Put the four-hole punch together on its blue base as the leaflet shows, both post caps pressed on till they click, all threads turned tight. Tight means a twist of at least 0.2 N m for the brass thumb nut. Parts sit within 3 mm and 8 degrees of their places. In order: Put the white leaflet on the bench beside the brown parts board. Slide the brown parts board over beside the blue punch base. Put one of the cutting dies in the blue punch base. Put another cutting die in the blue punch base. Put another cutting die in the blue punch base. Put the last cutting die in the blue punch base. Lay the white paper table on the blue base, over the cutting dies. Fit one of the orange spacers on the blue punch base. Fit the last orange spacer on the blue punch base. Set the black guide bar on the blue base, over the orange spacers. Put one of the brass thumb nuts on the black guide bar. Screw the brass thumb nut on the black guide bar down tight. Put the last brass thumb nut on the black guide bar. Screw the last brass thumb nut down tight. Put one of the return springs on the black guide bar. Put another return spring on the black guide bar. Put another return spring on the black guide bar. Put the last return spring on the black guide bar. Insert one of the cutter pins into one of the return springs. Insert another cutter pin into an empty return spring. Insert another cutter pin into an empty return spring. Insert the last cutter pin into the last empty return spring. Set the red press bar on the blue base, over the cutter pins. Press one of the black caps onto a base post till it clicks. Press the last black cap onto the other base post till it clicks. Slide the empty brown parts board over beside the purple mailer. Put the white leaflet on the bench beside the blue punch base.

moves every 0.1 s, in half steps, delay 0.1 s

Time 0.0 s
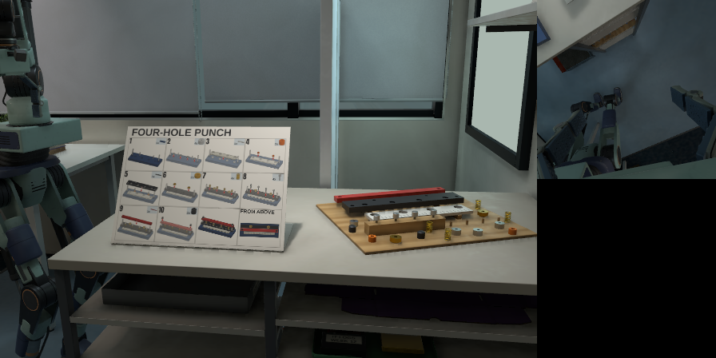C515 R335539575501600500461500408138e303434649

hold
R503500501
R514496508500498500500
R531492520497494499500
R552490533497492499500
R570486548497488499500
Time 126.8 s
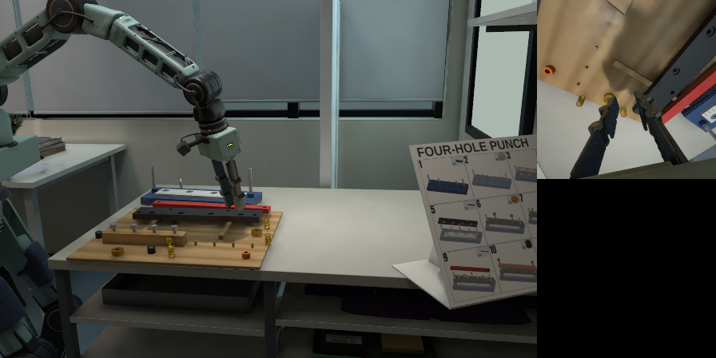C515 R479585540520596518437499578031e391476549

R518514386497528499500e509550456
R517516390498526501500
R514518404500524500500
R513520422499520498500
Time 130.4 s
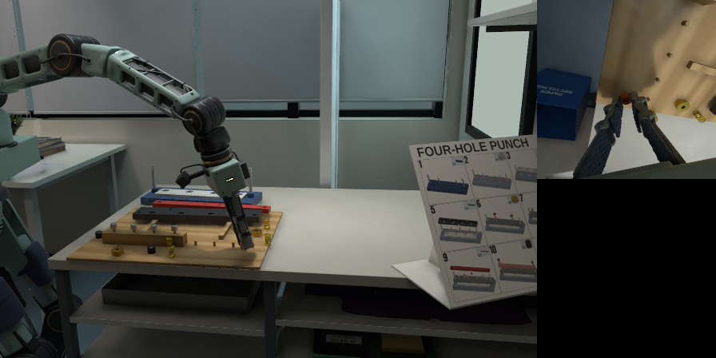C515 R486595507525596512463499593017e395500534

R457470598499480503500
R452474609501478502500
R450478608501478502500
R452482609501478502500
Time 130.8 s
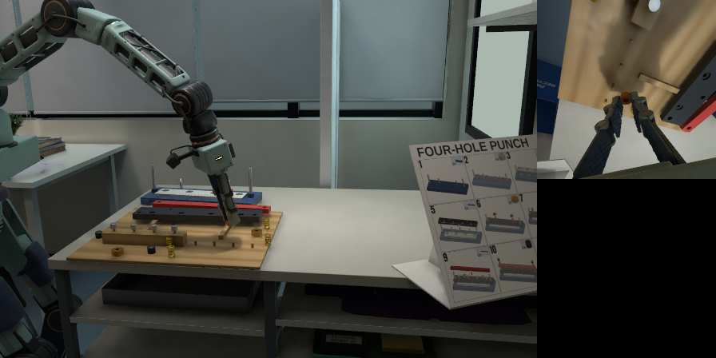C515 R476589528524596514449500586017e390479543

R452484609501478504500
R450486610501476504500e476450533
R452486609501476502500e476454531
R453488611500478500500e475460535
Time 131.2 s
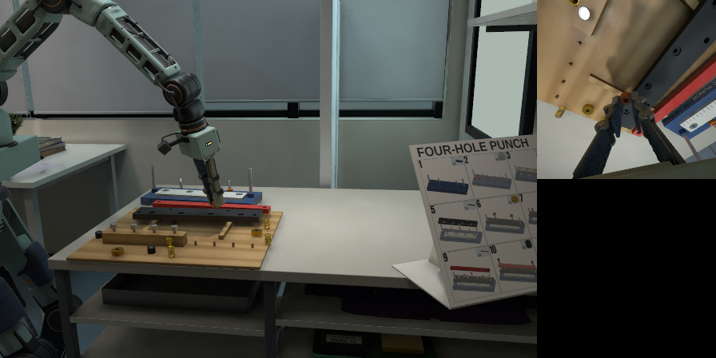C515 R466586552521596518435500576017e385465552

R453488611501478502500e477466539
R451488611501478502500
R453490611503478501500
R453492611503478501500
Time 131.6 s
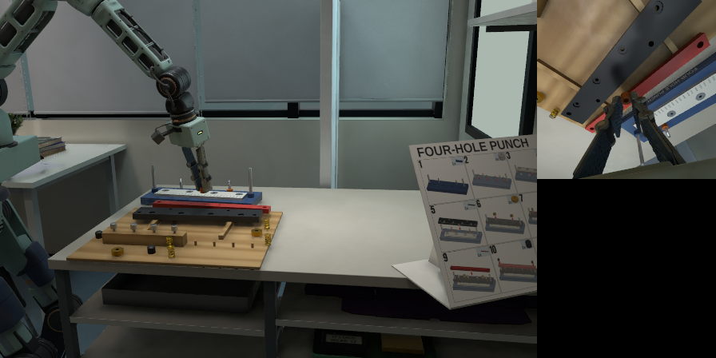C515 R455583576517596521424500565017e379457560

R452492609501478502500
R452494609500478500500
R453496611500478500500
R452498609501476502500
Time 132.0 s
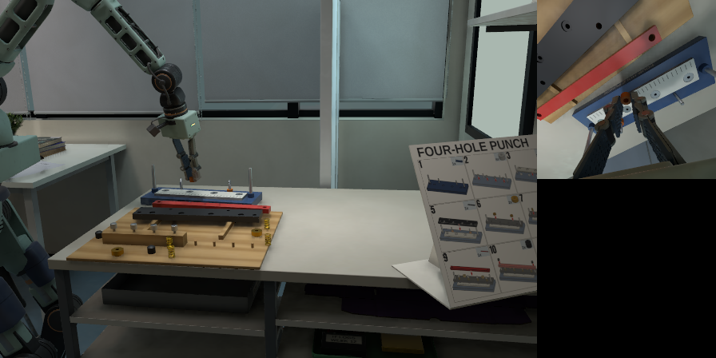C515 R444582600514596523414500551017e375452570

R455500605501478502500
R461504593500482500500
R465506576500484500500e499500526
R478508549503490501500
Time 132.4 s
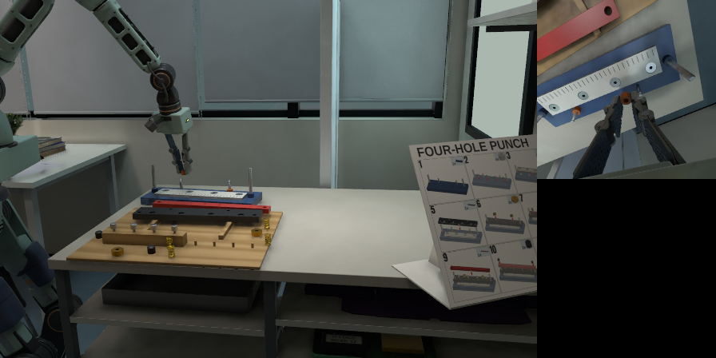C515 R434582621510596525407500537017e373450580

R489512528503494501500
hold
R499502503
hold
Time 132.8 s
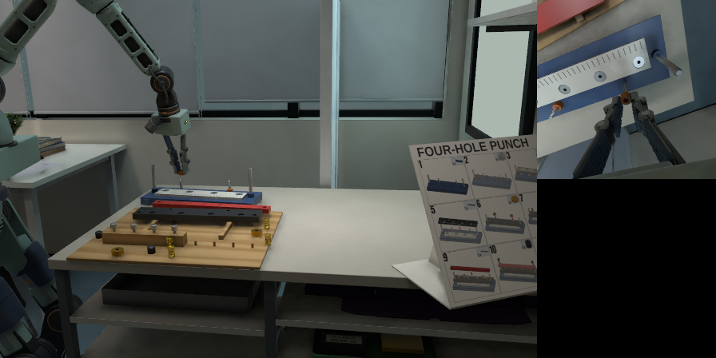C515 R432584627508596526406499533017e374451582

hold
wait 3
R497506499
R497510499
R497510499
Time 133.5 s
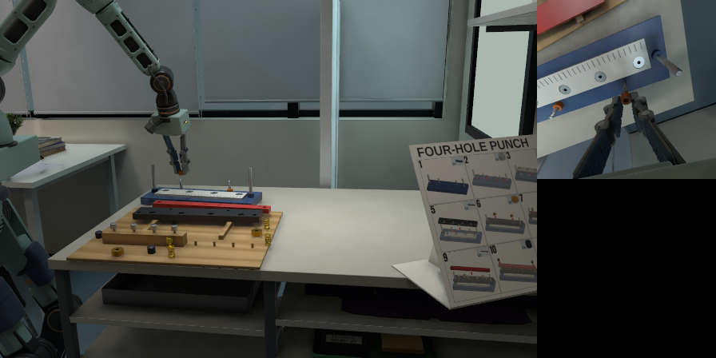C515 R432584627508596526406499533017e374452582

R500506500
R500508500499500498500
R500510500
hold
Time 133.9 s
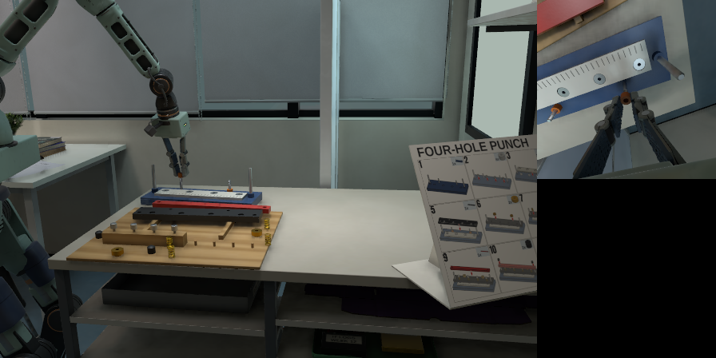C515 R431586626509596526406500533017e375452582

hold
R500502500
hold
hold
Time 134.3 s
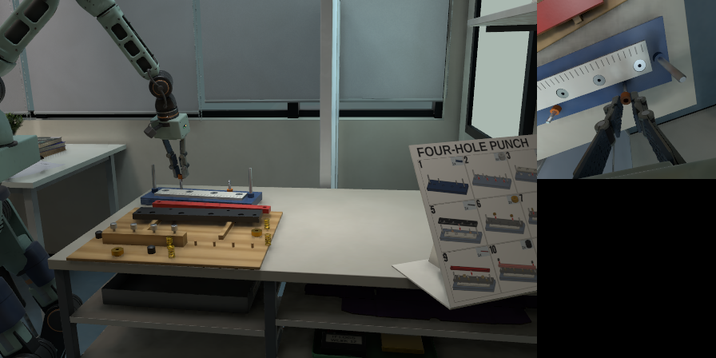C515 R431587626509596526406500533017e375453582

hold
R500510500
R500522500
R500530500
R500532500
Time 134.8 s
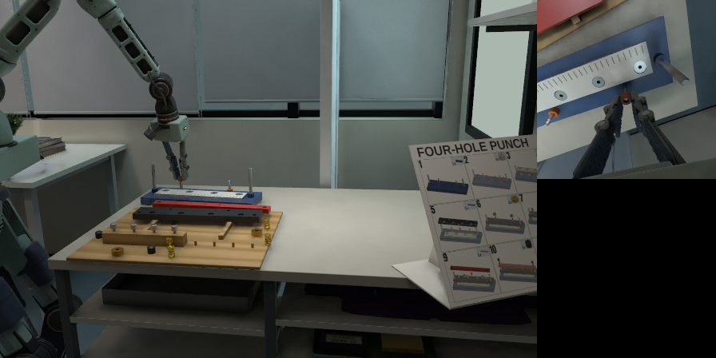C515 R431589626509596526406500533017e377454583

R500532500
R502522499
R500514500
R500508500
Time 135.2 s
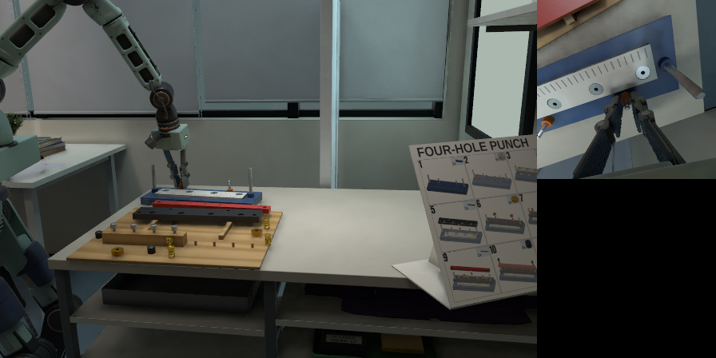C515 R431595626509596526406500533017e380457583

R500504500
hold
hold
hold
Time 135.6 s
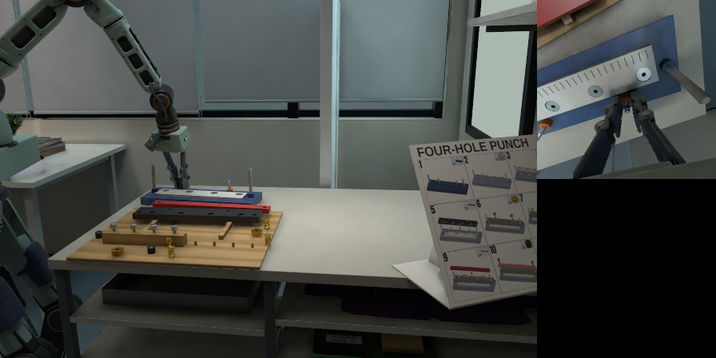C515 R431597626509596526406500533017e381458583

hold
R500500500500500500514
hold
hold
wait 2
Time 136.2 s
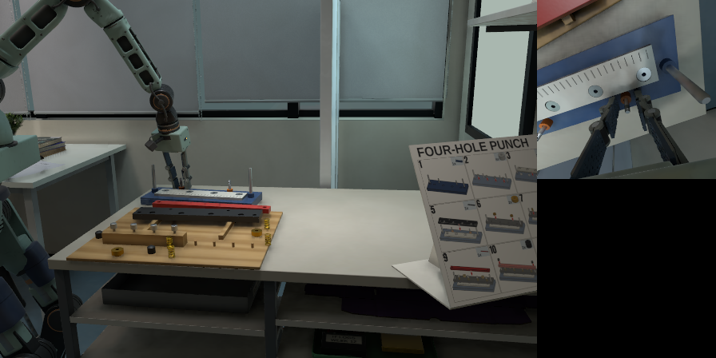C515 R431597626509596526406500533030e381458583

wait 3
R500484500
R502466499
R502454495500498500500
R504452488498490501500
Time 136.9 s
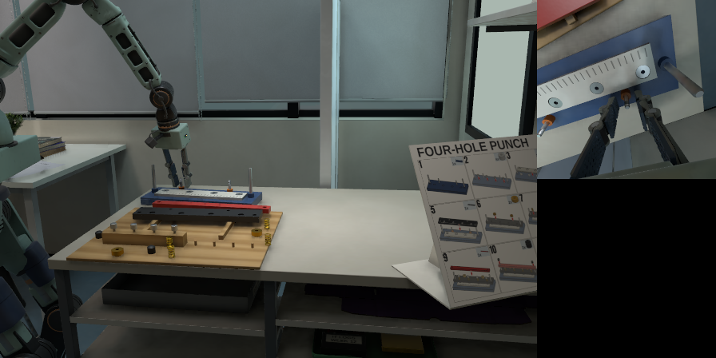C515 R431593626509596526406500533031e379456583

R513458461494468502500
R525468432491444504500
R532480412490428502500
R534490405489422500540e526524445
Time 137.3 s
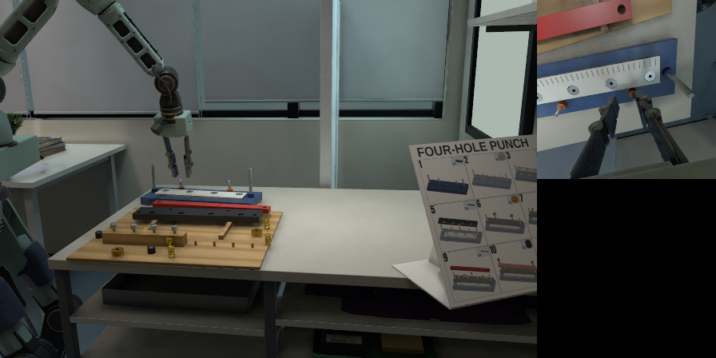C515 R434584618503597523401500510031e377453578

R534498401489420498500e525526449
R534502401487418494500e522526457
R534504399489416494500
R532508400488416492500
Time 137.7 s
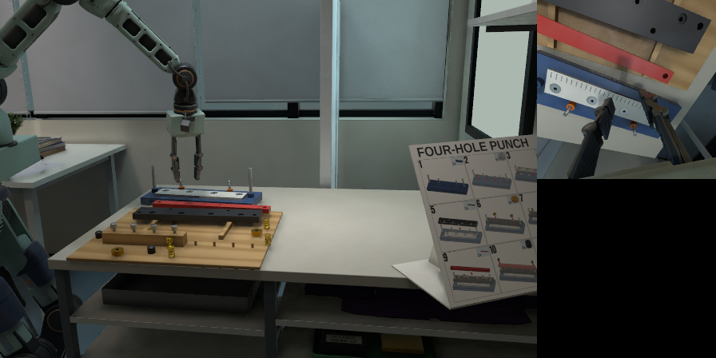C515 R441582600494599515409501459046e382458567

R532512400490418491500
R530516407492422490500
R526520417495432491500
R520522434497444493500
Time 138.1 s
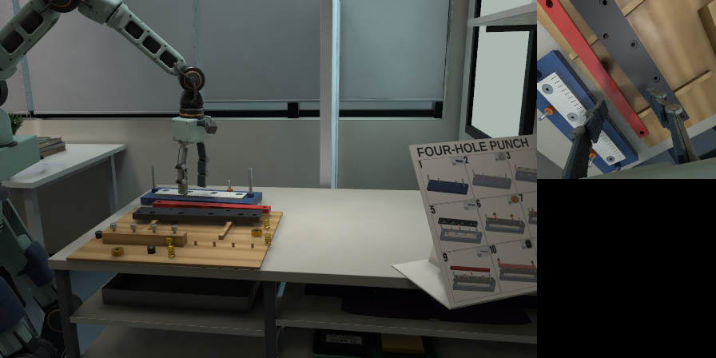C515 R449585575496600503456501410071e384463557

R513522456497464493500
R506518476499482496500
R503510492499492498500
hold
